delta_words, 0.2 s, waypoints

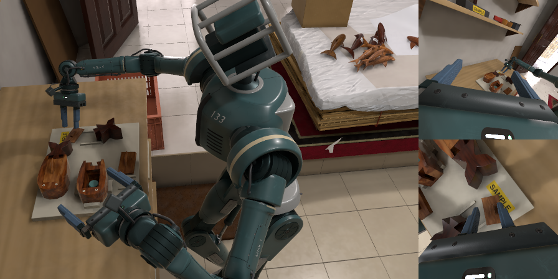R -519 1021 1208, -4 88 -47, -95 11 29, 39. L -237 640 549, -75 8 66, 65 -8 75, 110. Base. Camera 1102, 0 67 74, 100 0 0

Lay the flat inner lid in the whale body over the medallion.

R down 7 away 2 tipleft 1 L right 0 B500500500
